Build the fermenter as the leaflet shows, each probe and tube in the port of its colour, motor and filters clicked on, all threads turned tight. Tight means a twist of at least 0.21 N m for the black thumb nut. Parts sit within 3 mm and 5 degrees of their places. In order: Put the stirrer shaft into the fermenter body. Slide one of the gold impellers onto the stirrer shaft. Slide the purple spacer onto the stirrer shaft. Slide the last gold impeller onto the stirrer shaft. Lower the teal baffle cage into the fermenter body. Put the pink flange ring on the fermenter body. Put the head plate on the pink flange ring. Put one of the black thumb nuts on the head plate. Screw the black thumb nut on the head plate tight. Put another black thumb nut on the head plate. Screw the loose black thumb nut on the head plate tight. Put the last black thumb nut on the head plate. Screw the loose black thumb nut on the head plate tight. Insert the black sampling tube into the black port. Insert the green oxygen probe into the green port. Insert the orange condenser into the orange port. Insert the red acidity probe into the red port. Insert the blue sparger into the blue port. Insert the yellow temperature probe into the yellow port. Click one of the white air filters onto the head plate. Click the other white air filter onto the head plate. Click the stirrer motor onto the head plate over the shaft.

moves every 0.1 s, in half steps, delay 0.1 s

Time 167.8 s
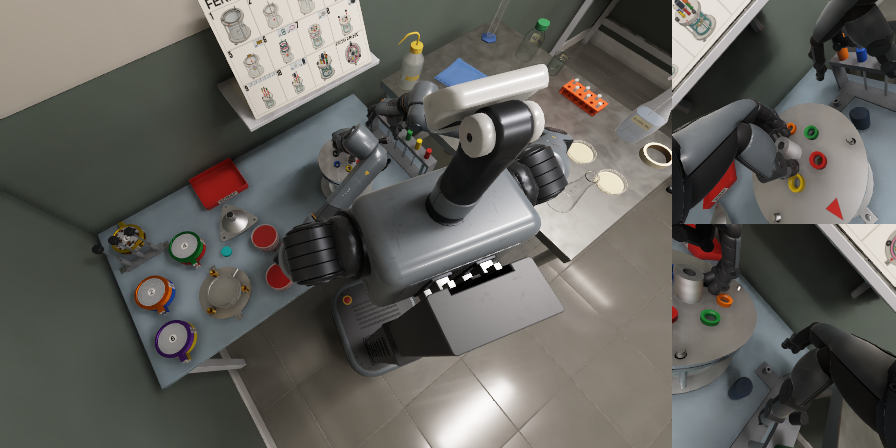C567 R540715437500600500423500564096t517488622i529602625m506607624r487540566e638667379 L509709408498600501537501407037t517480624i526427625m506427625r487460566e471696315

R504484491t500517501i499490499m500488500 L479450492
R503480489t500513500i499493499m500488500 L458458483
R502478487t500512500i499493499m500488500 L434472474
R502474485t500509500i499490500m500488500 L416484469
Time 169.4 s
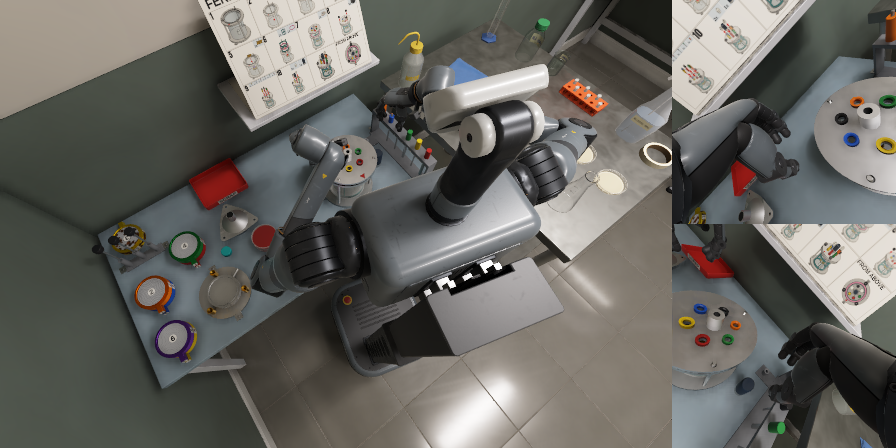C567 R544694426500600500423500564043t517518624i526578625m506577624r487540566e646658377 L478697397498600501537502407037t517480624i526427625m506427625r487460566e458694301

hold
R500498500t500499500
hold
hold
hold
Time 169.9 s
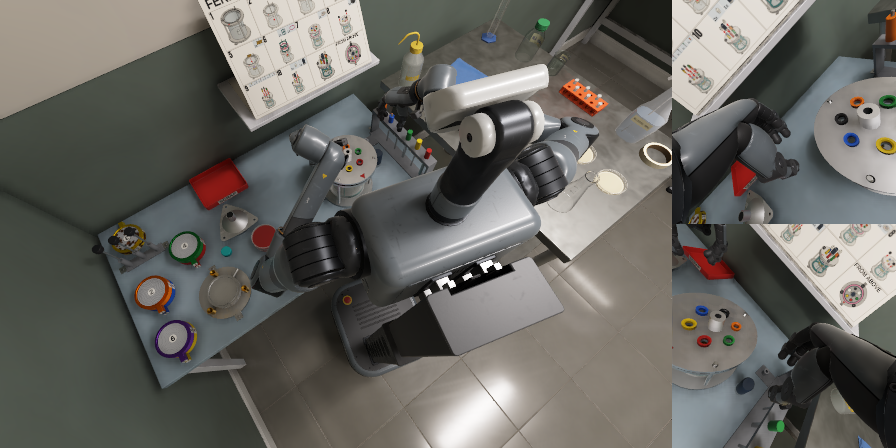C567 R544693426500600500423500564044t517517624i526577625m506577624r487540566e646657377 L478697397498600501537502407037t517480624i526427625m506427625r487460566e458694301

B498500505
B495500513
B491500524
R498498497 L498498497 B487500534
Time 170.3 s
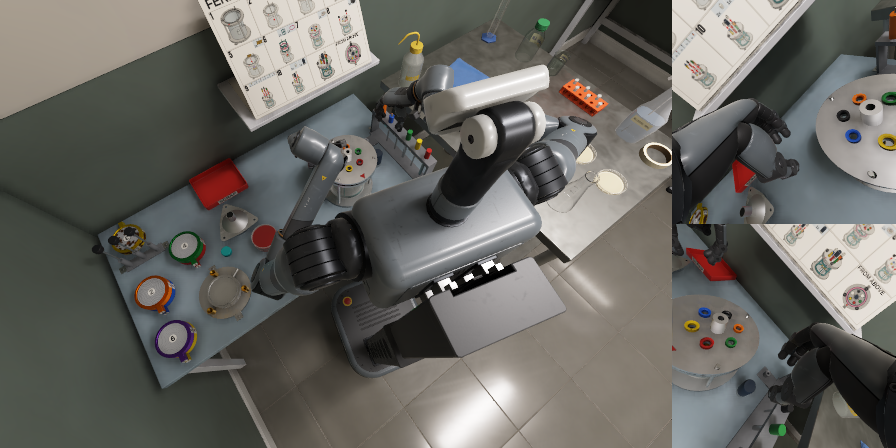C567 R542693425500600500422500562044t517517624i526577625m506577624r487540566e645657378 L476697394498600501539501408037t517480624i526427625m506427625r487460566e458694298

L497498495 B483499542
B479499550
B477499557
R501500497 B475499562
